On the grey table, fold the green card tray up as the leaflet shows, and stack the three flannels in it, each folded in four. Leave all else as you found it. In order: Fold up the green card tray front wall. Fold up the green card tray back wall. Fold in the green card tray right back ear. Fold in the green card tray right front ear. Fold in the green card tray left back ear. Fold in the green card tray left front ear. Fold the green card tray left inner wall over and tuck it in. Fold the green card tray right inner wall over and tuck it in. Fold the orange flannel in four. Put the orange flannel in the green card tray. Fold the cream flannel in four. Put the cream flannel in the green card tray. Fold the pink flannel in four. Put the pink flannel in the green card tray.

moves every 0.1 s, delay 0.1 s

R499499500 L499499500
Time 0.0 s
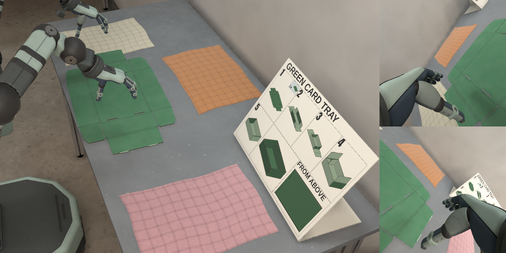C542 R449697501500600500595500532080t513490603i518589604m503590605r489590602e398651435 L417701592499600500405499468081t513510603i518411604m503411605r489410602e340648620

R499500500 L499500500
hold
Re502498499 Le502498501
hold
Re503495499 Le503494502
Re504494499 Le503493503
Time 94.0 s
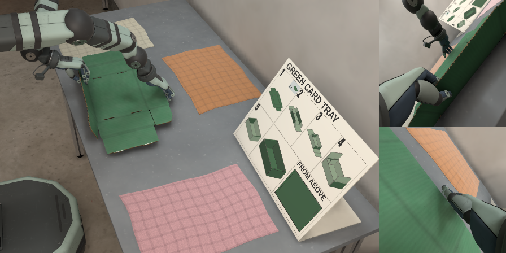C542 R474739549480598492591521536000t554580567i520568588m504570593r489566589e429642501 L411733563535594503408535483000t512468604i518459605m505459606r489461602e382664614

R498499499 Lt500473487i498519490m500506497r501505497
R497499499 Lt499490496i499507497m500502499r500502499
R497498499 Lt500501500i500499500m501500500r500499500
R496499499 Lm500499500
R496499498 Li500499500m500499500r500499500
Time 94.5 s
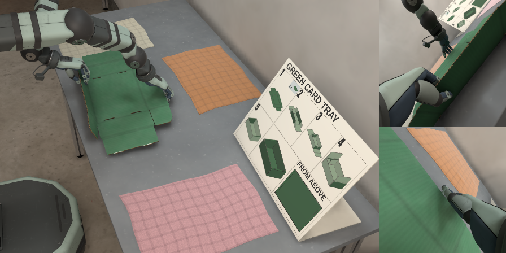C542 R473739549480598492591521536000t554580567i520568588m504570593r489566589e429641501 L411733563535594503408535483001t513471604i518457606m505458606r489460602e382664614

R497499498 Lt500500499i500499500m500498500r500499500
Lt500502499i500497500m500497500r500497500e507488498
Lt499505500i500491500m500491500r501492500e512480496
Lt499509500i500489500m499488500r500488500e513478495
Lt500510501i500488500m499487500r500488500e511480495
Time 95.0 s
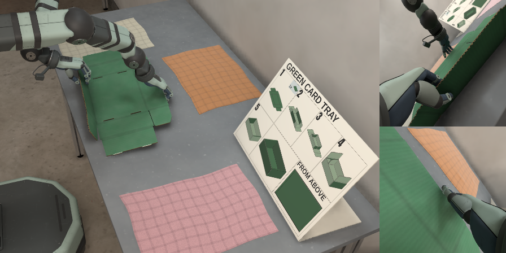C542 R473739549480598492591521536000t554580567i520568588m504570593r489566589e429641500 L411733563535594503408535483010t512474604i518452605m505452606r489455602e384660613

Lt500510501i500488500m499488500r500488500e511481494
Lt500510500i500489500m499489500r500487500e510481493
Lt500511500i500489500m499489500r501489500e510482492
Lt500512500i500489500m500489500r500487500e509483491
Lt500512500i500489500m500489500r500486500e509485490
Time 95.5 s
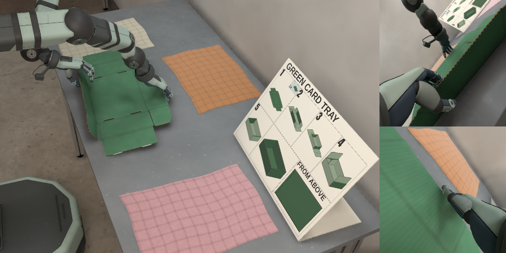C542 R473739549480598492591521536000t554580567i520568588m504570593r489566589e429641500 L411733563535594503408535483044t512490605i518434606m503433606r490436602e389651610

L499498499t500512500i500489500m500489500r500486500
L498495499t501511500i500489500m500489500r500487500
L496491499t501511499i500491500m500489500r500489500
L495487499i500490498m500489499r500490499
L495482498500501502500t500504499
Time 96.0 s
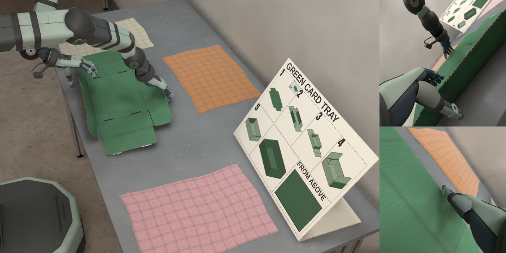C542 R473739549480598492591521536000t554580567i520568588m504570593r489566589e429641500 L410729563535594503408535483081t513509604i518415605m503414606r489414602e390647611

L494477498500503504500i500496499
L494475498501506506500
L496477497501509509500
L500484499501512508500
L504491501501516504500e499462506
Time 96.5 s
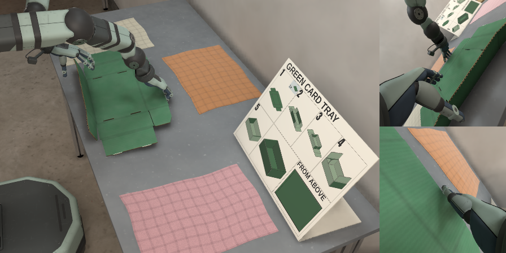C542 R473739549480598492591521536000t554580567i520568588m504570593r489566589e429641500 L408719562523597501403523495081t513510603i518411604m503411605r489410602e374650629

L508496500501517503500e529429480
L513498503502516504500e521435479
L515499504502516504500e503461493
L515498505501516503500e494477502
L515498506501516503500
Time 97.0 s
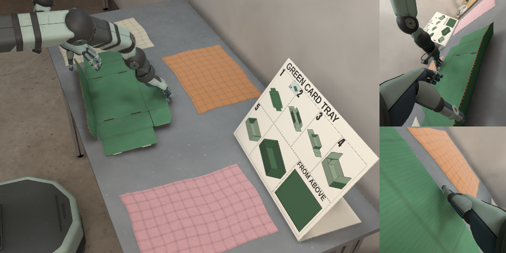C542 R473739549480598492591521536000t554580567i520568588m504570593r489566589e429641500 L415718563517599497405517525081t513510603i518411604m503411605r489410602e380624623

L517499505501516503500
R499499499 L516499503501516504500
L515499502501516504500
L513499501501517503500
L511501500502517502500
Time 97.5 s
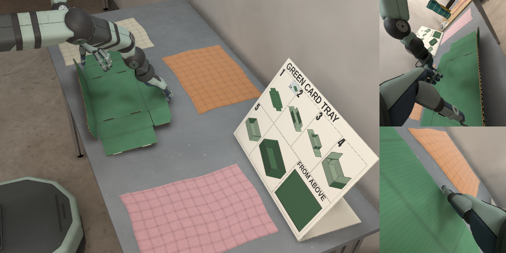C542 R473739549480598492591521536000t554580567i520568588m504570593r489566589e429641500 L423718565509599494416511553081t513510603i518411604m503411605r489410602e379618623

L510503500502516502500
L510506500502516502500
L510509499502516502500
L509511498502516502500
L507512498502516502500
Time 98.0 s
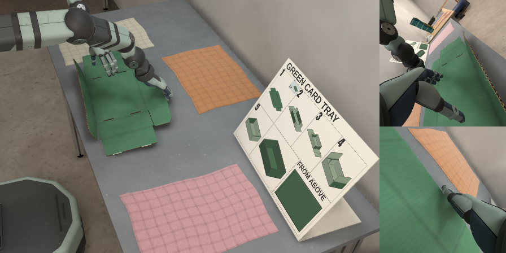C542 R473739549480598492591521536000t554580567i520568588m504570593r489566589e429641500 L428722566504600496435506576081t513510603i518411604m503411605r489410602e383619619

L505514497502515502500
L503516497502512501500
L501519497501509500500
L500520498500505500500
L500518499500503500500
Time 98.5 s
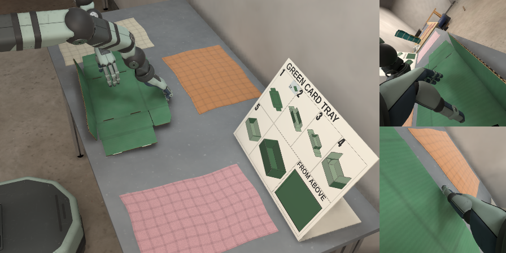C542 R473739549480598492591521536000t554580567i520568588m504570593r489566589e429641500 L430730565502600498451503587081t513510603i518411604m503411605r489410602e387624614

L500513499
L499508499
L499504499500500500500
hold
L499499499
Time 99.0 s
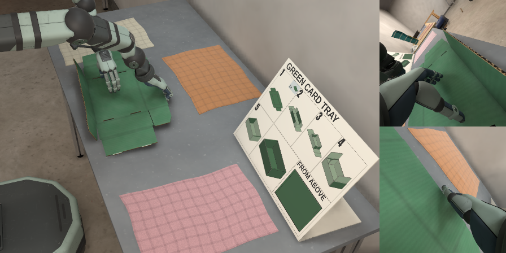C542 R473739549480598492591521536000t554580567i520568588m504570593r489566589e429641500 L430735565501600498453503588081t513510603i518411604m503411605r489410602e389629613

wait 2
L499502499
L499506499
L499510499
L500511500
L499511499
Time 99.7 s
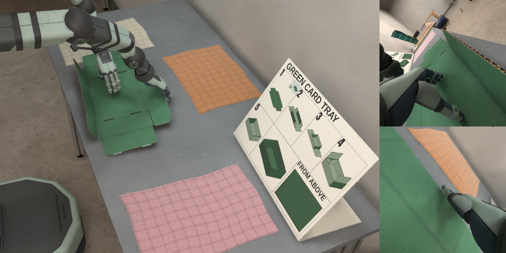C542 R473739549480598492591521536000t554580567i520568588m504570593r489566589e429641500 L430738565501600497452503588081t513510603i518411604m503411605r489410602e390633612

L499512499
L498512500m500499501
Ri499498500 L498512501
L497512501t500497501
L497513501m499496501
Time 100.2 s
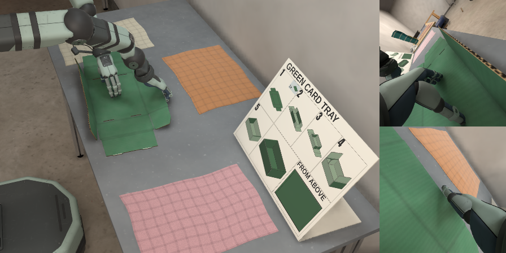C542 R472739549480598492591522536000t554580567i519569589m504570593r489567589e429642500 L431740564503600497453504588081t513513602i518411604m504413604r489410602e390634612

Ri500498499r501498499 Lt500495502
Lm499495502
Ri500497498 L497512502t499493502m499494501
Lm498493501
Rr500498499 Lt499493502
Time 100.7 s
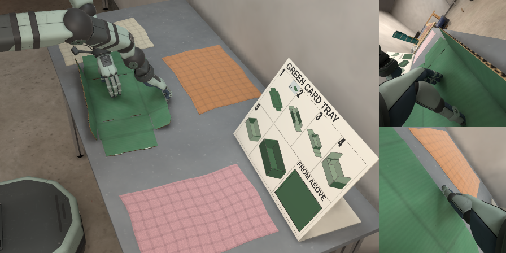C542 R473739549480598492591522536000t554580567i519568588m504570593r489566589e429642500 L431740564503600496453504588081t513513602i518411604m504413605r489410602e390634612

Lt499492503m498493501
Lm498492501
Lt499492503m498492500
Ri501498499
R499498499501501499500 Lt499492502m498492499
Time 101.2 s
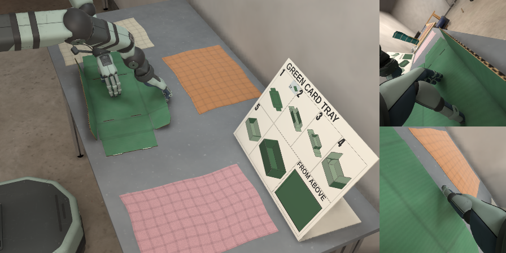C542 R473739549480598492591522536000t554580567i519568588m504570593r489566589e429642500 L431740564503600496453505588081t513512603i518411604m504411606r489410602e390634612

R497496499501501498500 L497512500
R496494499501501498500 Lt499491503
R495492498501501498500i500497499 L497511501t499490503
R494491497501502498500i499497499 Lt499489503m499498500
R493490496501502497500r500498499
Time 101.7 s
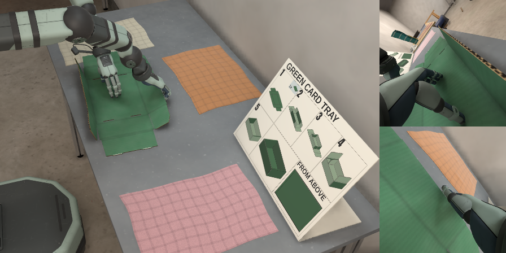C542 R471737548483598494592518534000t554580567i520568588m504570593r489566589e430638498 L431740564502600497452503588081t513512603i518411604m503407605r489410602e390634612

R491490495501502497500 Lm499499500
R490490495501503497500 Lt500489503m499500501
R489490494501503497500 Lm499501501
R488490494501502497500 Lm498502501
R487491493501501497500 Lt500488503m498503501
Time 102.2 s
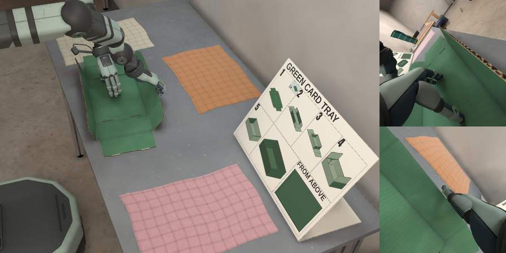C542 R467732546488599496594513530000t554580567i519568588m504570593r489566589e431632495 L431740564502600498453503588081t512512603i518411604m504406605r489410602e391634612

R487492492501501497500 Lm498504501
R486494491501501496500
R486496491501500496500r500497499 Lt500487503m498505501
R485498491501500497500 Lm497506502
R485499492500501498500 Lm497507502
